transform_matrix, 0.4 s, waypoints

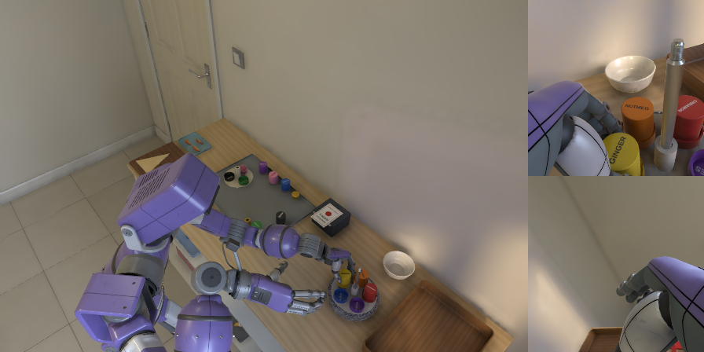R 469 -122 517, 60 63 -49, 74 -67 4, 96, tips 15 -12 123, 21 106 124, 4 106 125, -13 107 122. L 638 181 78, 30 -30 -91, -71 -71 0, 35, tips 15 -17 124, 24 -67 125, 6 -68 125, -10 -43 56. Base. Camera 444 -614 1324, -8 72 -69, 100 9 -2
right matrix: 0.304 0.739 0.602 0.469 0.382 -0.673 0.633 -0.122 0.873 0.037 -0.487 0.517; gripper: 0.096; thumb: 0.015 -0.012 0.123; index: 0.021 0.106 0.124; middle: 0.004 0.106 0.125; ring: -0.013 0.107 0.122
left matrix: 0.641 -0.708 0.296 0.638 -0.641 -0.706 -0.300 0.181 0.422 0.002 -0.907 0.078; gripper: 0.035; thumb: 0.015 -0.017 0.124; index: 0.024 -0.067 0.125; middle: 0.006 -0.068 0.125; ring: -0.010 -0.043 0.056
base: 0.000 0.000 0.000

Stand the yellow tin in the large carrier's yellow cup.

right matrix: 0.308 0.738 0.600 0.469 0.380 -0.674 0.633 -0.122 0.872 0.034 -0.488 0.517
left matrix: 0.526 -0.816 0.241 0.655 -0.740 -0.578 -0.345 0.190 0.420 0.003 -0.907 0.080; gripper: 0.021; thumb: 0.016 -0.032 0.122; index: 0.023 -0.061 0.124; middle: 0.006 -0.060 0.123
